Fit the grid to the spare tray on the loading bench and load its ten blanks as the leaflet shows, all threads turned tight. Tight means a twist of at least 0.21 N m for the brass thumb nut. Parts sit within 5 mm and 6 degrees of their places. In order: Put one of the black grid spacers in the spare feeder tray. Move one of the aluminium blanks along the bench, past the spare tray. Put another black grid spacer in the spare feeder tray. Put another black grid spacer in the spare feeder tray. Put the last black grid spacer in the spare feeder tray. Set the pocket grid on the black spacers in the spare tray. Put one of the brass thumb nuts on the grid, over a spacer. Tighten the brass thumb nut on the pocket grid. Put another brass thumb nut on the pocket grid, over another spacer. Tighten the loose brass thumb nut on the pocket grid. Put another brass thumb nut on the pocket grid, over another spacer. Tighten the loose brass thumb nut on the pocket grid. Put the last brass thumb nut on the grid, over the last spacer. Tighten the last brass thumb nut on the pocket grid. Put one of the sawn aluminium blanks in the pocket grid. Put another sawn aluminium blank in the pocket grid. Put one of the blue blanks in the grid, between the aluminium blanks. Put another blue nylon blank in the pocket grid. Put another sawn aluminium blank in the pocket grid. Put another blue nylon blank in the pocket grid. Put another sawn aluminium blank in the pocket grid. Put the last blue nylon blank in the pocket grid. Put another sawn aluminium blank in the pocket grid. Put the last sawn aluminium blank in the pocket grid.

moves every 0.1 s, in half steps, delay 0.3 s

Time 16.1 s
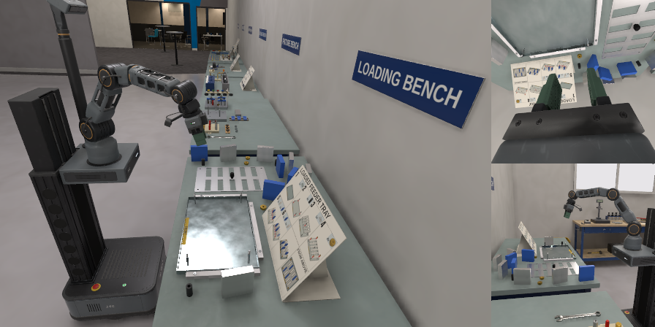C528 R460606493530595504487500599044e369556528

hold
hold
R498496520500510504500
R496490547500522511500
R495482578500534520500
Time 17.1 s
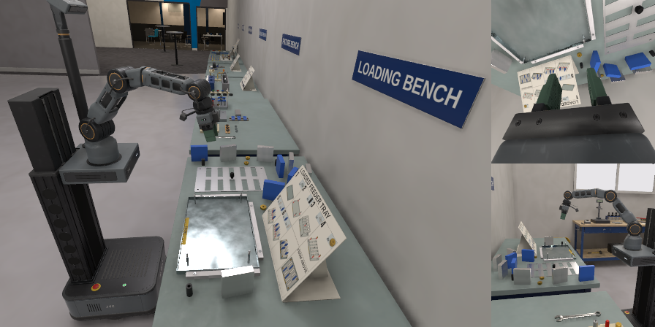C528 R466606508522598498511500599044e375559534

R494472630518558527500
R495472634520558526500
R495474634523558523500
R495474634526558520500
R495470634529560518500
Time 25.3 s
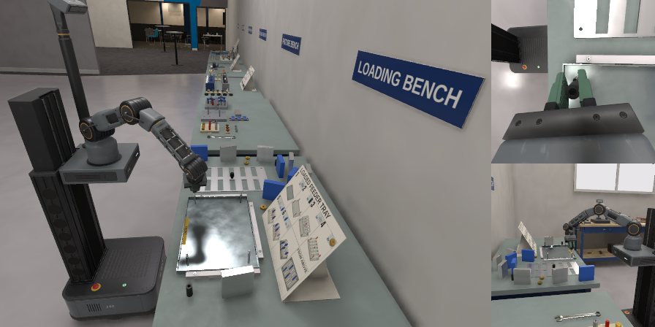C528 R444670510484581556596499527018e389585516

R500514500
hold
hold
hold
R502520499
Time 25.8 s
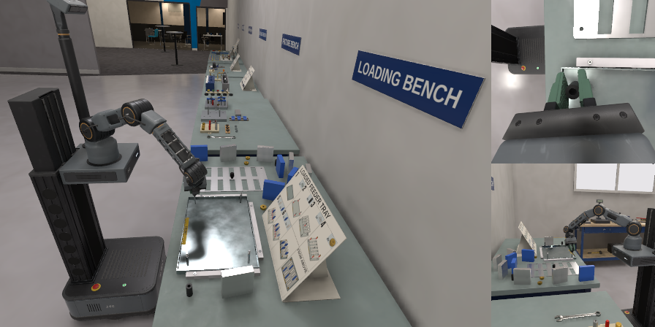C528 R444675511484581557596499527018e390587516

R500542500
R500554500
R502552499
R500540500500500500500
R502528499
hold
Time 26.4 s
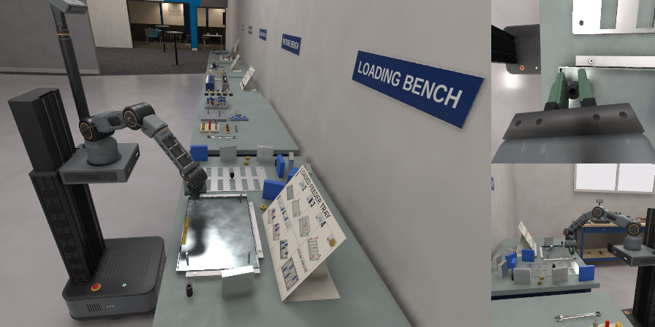C528 R444682511484581557596500527018e392592515

R502504499
hold
hold
R500502500500500500513
hold
hold
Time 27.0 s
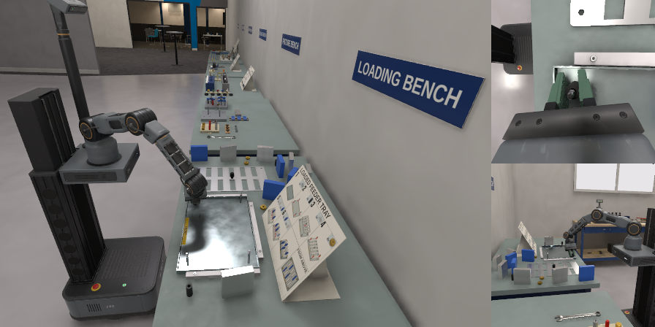C528 R444688511484581557596499527018e393596515

hold
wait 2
R500484500
R500460500
R501428502
R499402503500498500500
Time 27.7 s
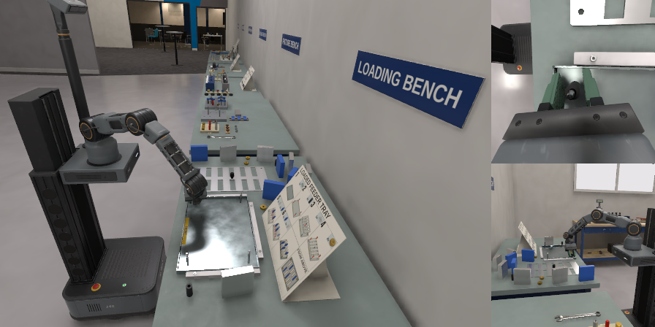C528 R444689511484581557596500527031e393596515

R494398522500478500518
R485416554498448501500
R481446584497422499500
R478472598497406499500
R477488601497400497500
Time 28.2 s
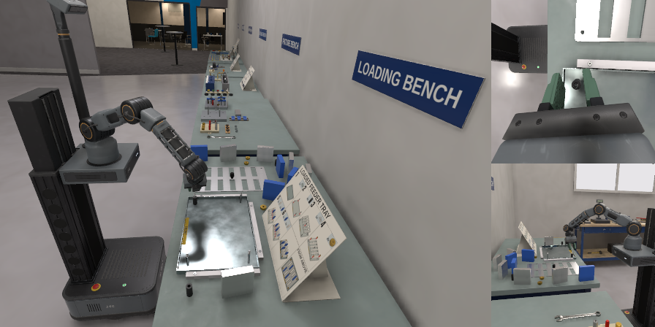C528 R443669513481581555594499533031e389584518

R479494600497398497500
R481492601498398496500
R481494601499398498500
R485492599500400496500
R488492600500398496500
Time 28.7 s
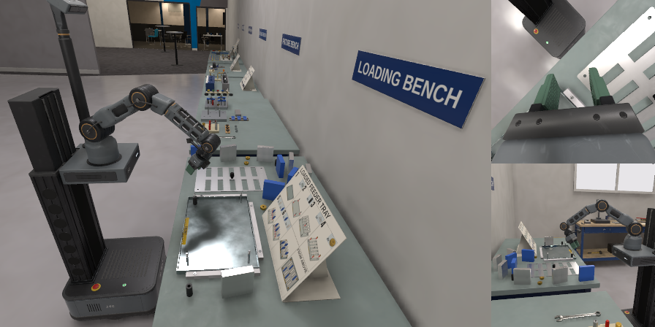C528 R438661537450584522540500592049e392576539

R489492600503400497500
R490494602503400497500
R490492602503402497500
R491492603504400498500
R494492604504400498500
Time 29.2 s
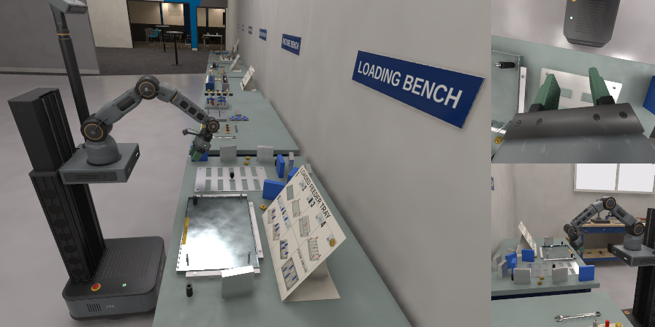C528 R434660564456586473449500586049e387571563

R494492606506400498500
R493492603506408500500
R493494592504418500500
R496496573503434501500
R498496553503452501500
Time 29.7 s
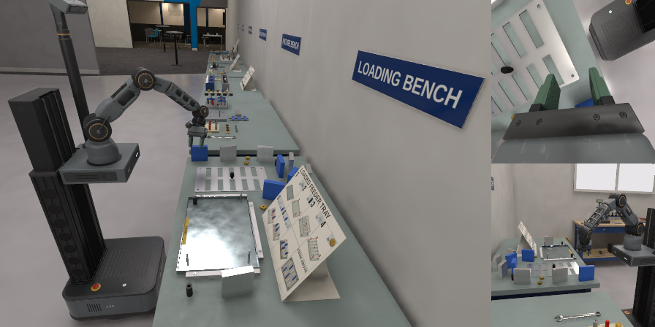C528 R433658592496587452400500510049e375566580

R498498531503472501500
R499500513502488499500
hold
hold
hold
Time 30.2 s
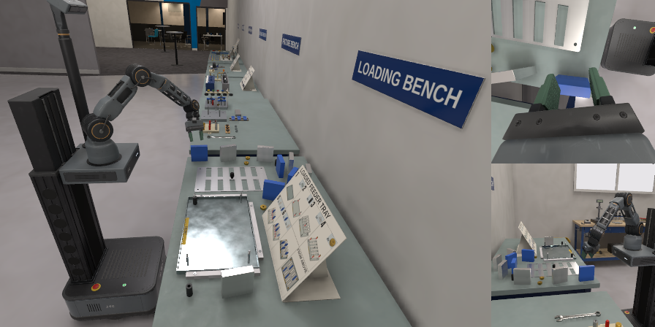C528 R432656610520589458410500457049e369564586

B503500497
B512500489
B525499477
R506502498 B538499464
B549498455
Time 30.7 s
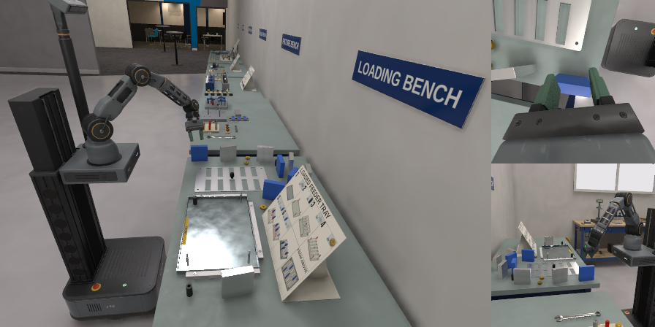C528 R432656610521589459410501456049e369564586

B557497449
B563497443
B565497442
R501500497 B563497444
B558497447
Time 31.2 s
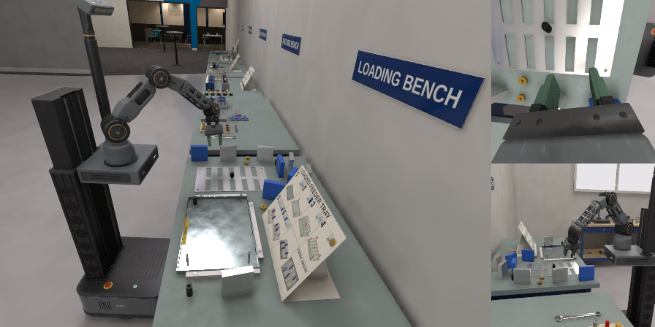C528 R469656589513589456404501473049e403564577

B552498454
R500500500 B542498464
B530499474
R496498502 B516499486
R495498504
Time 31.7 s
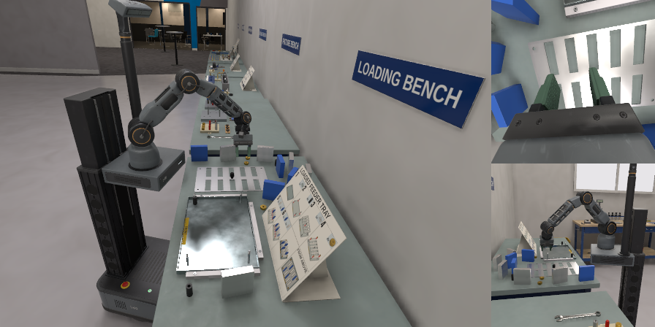C528 R502657562505589454401500490049e431564563

hold
hold
hold
hold
R500500500
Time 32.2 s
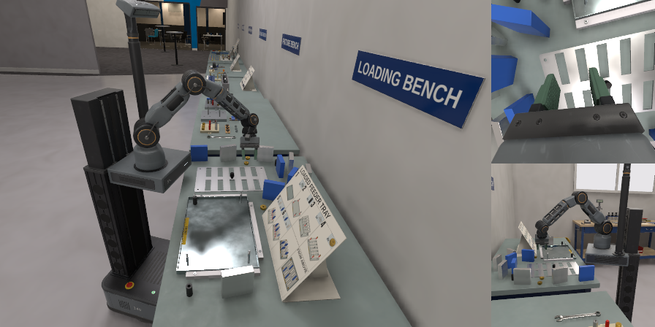C528 R507656557504589454400501493049e440564558

hold
hold
R508500520500488500500
R518502544502474499500
R531504574503456501500
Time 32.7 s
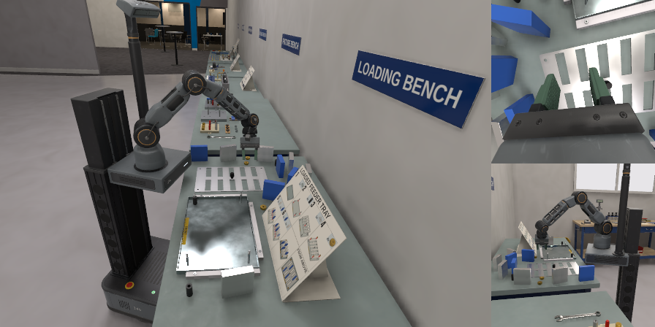C528 R508656557504589454400501493049e440564558

R540504596503444501500
R547504613503434501500
R551504622503430501500
R550504625503428501500
R548506627503426501500
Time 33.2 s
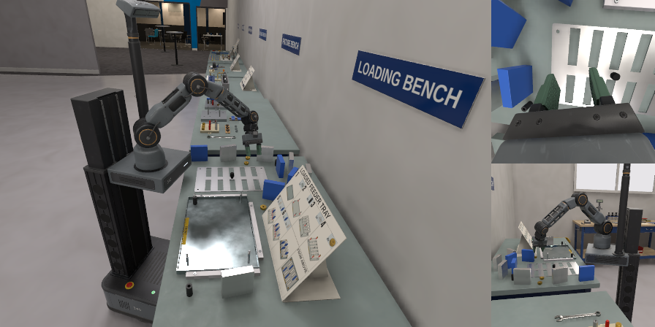C528 R515657574518589459409500459049e441566564

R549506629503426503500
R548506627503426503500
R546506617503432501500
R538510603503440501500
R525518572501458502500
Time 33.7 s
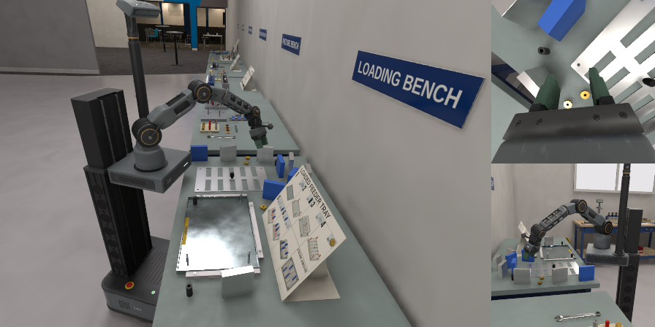C528 R530659610538591483460500408049e445581577

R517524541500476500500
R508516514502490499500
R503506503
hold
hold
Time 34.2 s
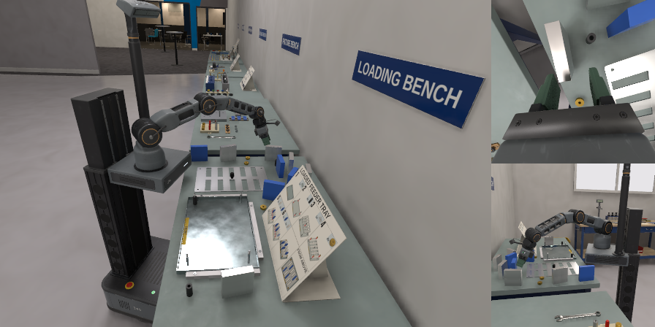C528 R536662627541591496491499400049e448594583

R519494503499500487500
R540488507498500475500
R559484512497500462500
R569484515497500456500
R554498515498500464500
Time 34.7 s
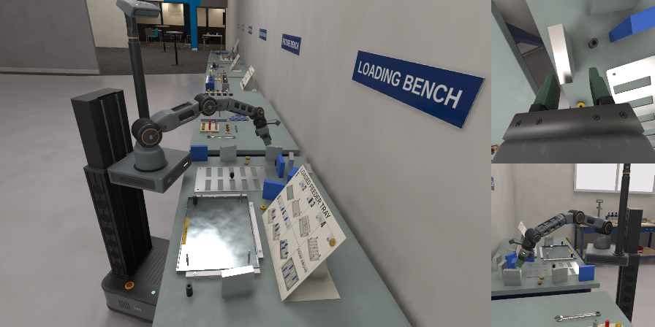C528 R539662627546589496492500400049e448595583

R530512509499500477500
R513512505
hold
hold
hold
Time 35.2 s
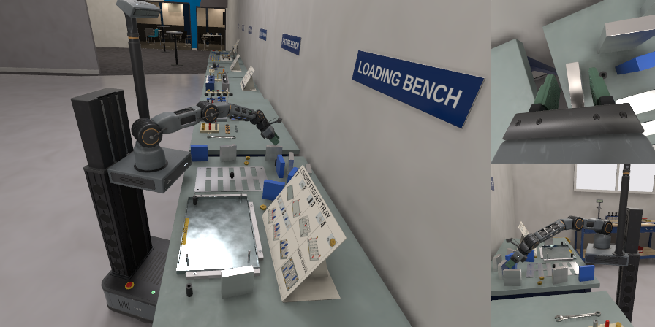C528 R552661630569572494492500400049e450605585

R498500486499502498500
R499500472
R501498467500502500500
R501498471
R499500483
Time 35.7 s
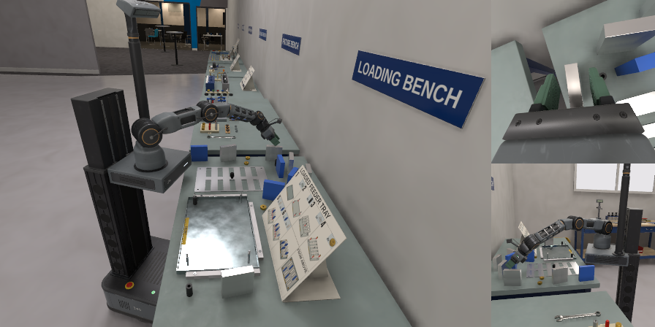C528 R552662627570571493491500400049e450603585

hold
R500502500500502500500
R500500500
hold
hold
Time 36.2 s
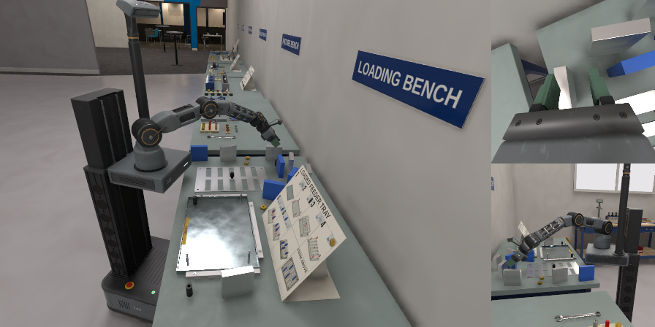C528 R552661624570571493490500400049e450599583

R499522513500498500500
R500544526500496500460
R498554531500496500460
R498550527500498500460
R495554513
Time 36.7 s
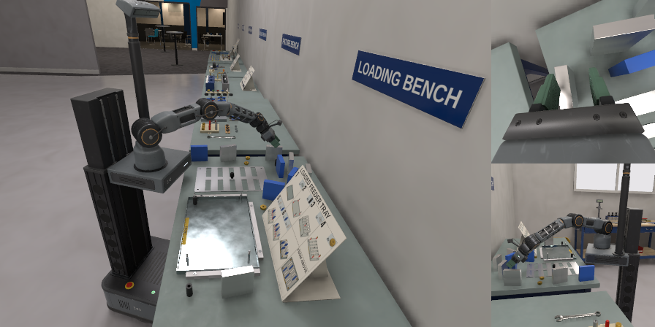C528 R552664625569572493490500400049e450601583

R502532504
R499494498500500500460
R497496499500500500465
hold
hold
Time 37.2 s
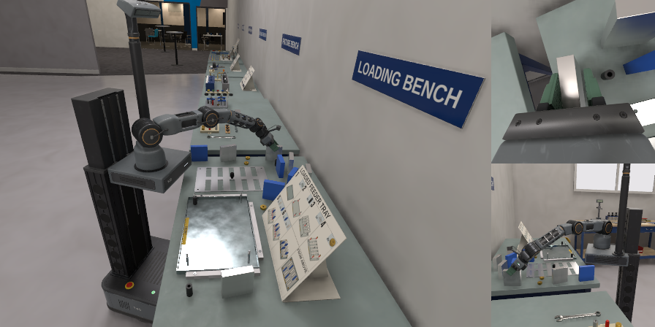C528 R551672630570571494492500400030e450612586

hold
hold
R500474500
R496446495501504502500
R476414478502518504500
R450402458502534506500
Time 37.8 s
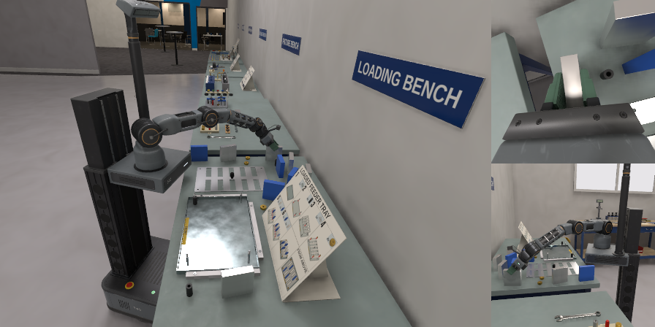C528 R551672630570571494492500400025e450612586

R428406441503550507500
R416418429504560509500
R408430424504566509500
R404434421506570508500
R404440421508582510500
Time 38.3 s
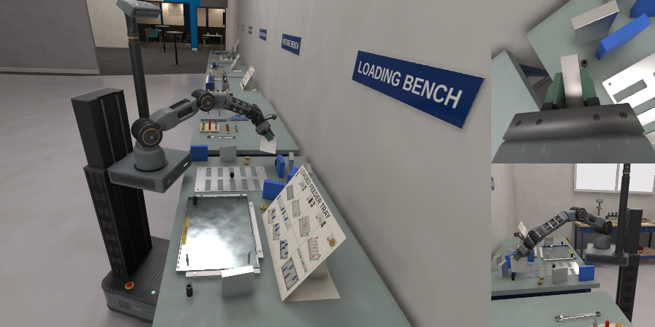C528 R540652620562575477464501407025e445590584

R413444421511592511500
R429452428515598509500
R449460439516600506500
R469470450517602504500
R484478461518602501500
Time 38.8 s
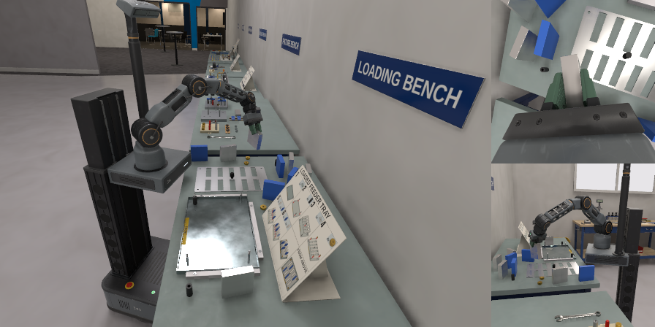C528 R516637600526583451411501454025e437572578

R499486472516598498500
R509490479516592496500
R513494484511574495500
R511496489507550495500
R505496496503526497500
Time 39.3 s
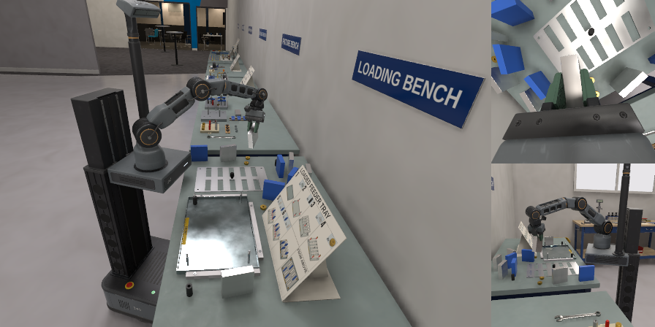C528 R510631590483591462409500541025e443573571

hold
R501496502502500499500
hold
R501496497
R499496498 B500500495
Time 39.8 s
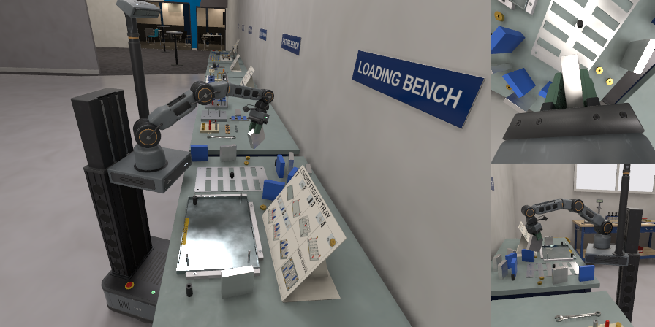C528 R512631588474593472426500568025e448577568

B499500486
B498500474
R501496497 B497500463
B497500453
R501496497 B496500444
B495500437
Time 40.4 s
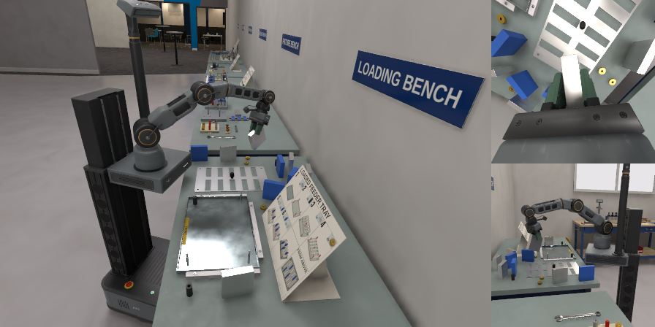C528 R513631583474593473428500570025e448577565

R499494498 B494500430
B494500425
R499496498 B493500419
B493500416
B492500414
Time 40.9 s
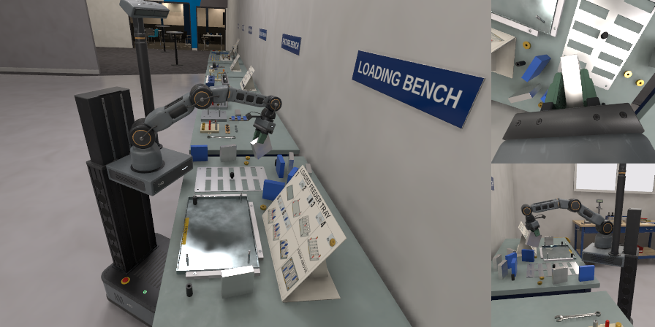C528 R516631554469593479444500583025e449577550

R499494498501502497500 B492500415
R500496500 B493500415
B493500418
R502496499500500500500 B493500423
B494500429
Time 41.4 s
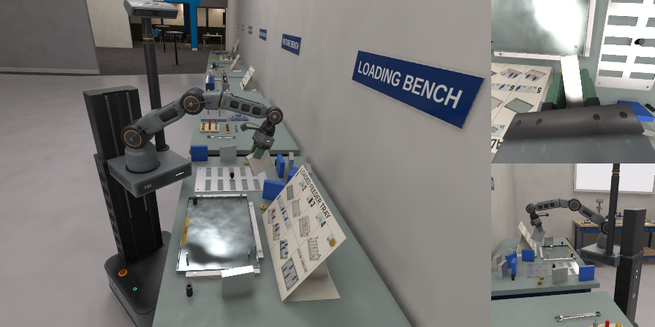C528 R510631513464593490471500596025e444577529

R499494503 B494500436
B495500445
B496500454
R501496502 B496500464
B497500476
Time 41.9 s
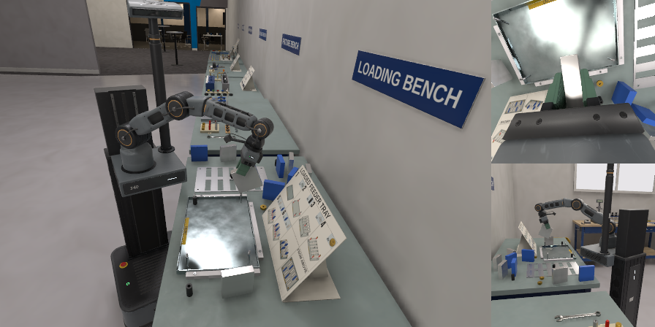C528 R493631476463593500500499600025e433577509

R502494504 B498500487
R503494503499498498500
hold
hold
R498496501500500500500
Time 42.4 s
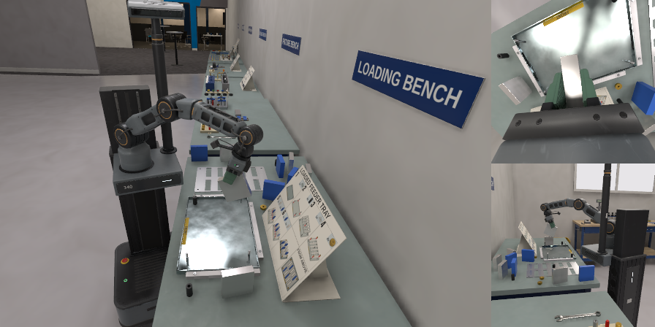C528 R485631466463593504510500600025e430577505

hold
hold
hold
hold
B503500499
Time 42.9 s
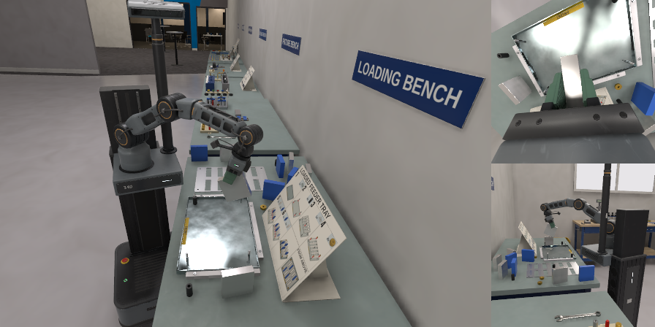C528 R485631466463593504509500600025e430577505

B511500496
B524500493
B537500493
B549500492
B557500489
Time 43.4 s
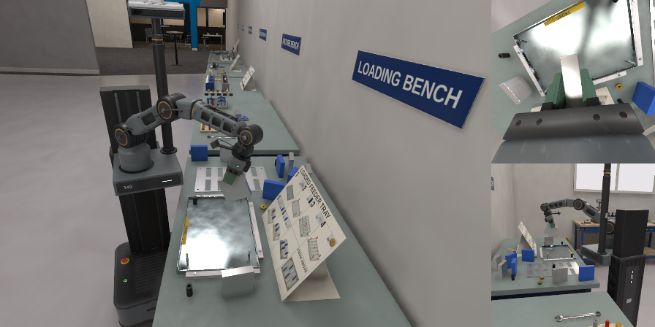C528 R484631464463593504510500600025e430577503

B561500486
B563500485
B562500484
B557500484
B548500486
